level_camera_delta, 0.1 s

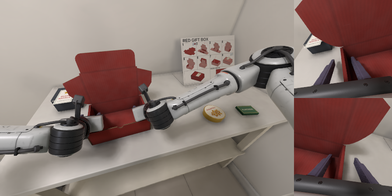R -17 379 409, -20 58 79, 94 -11 32, 82. L -254 379 335, -29 58 76, 96 12 27, 60. Base. Head -16 39. Camera 410, 0 63 78, 100 0 0

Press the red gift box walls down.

R499469498494504506536 L502474500500496493500 B500500500
